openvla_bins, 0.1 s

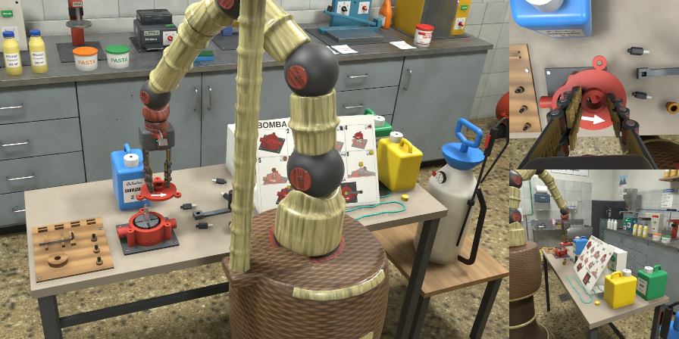R -280 37 1633, -6 86 50, 92 -14 35, 36. Base. Camera 1012, 6 -87 -50

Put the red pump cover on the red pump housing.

122 134 119 128 120 124 54 128 128 128
